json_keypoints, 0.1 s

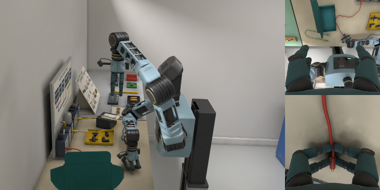R 241 -67 -7, -1 -1 -100, 53 -85 0, 0, tips 19 -7 109, 19 9 109, -19 12 108, -19 -11 108. L 331 109 544, 0 0 -100, 0 -100 0, 112, tips 19 66 131, 19 -66 131, -19 -66 131, -19 66 131. Base. Camera 296 1476 1032, -6 -93 -35, -100 4 6
{"right": {"points": [242.1, -66.2, 113.5, 236.1, -58.5, -6.6, 246.8, -75.4, -6.5], "thumb": [18.6, -7.5, 108.8], "index": [18.6, 8.5, 108.6], "middle": [-18.6, 12.2, 108.4], "ring": [-18.6, -10.8, 107.9]}, "left": {"points": [331.3, 109.2, 664.4, 331.2, 43.1, 544.5, 331.1, 174.8, 544.2], "thumb": [18.6, 66.1, 131.0], "index": [18.6, -66.1, 131.0], "middle": [-18.6, -66.1, 131.0], "ring": [-18.6, 66.1, 131.0]}, "base": [0.0, 0.0, 0.000]}

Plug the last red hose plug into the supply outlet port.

{"right": {"points": [246.9, -69.6, 141.1, 240.2, -62.4, 21.1, 252.1, -78.5, 21.1], "thumb": [18.6, 9.5, 90.8], "index": [18.6, -15.3, 79.8], "middle": [-18.6, -12.2, 80.8], "ring": [-18.6, 12.7, 81.5]}, "left": {"points": [331.6, 109.1, 664.3, 331.3, 43.1, 544.4, 331.2, 174.8, 544.2]}, "base": [0.0, 0.1, 0.000]}
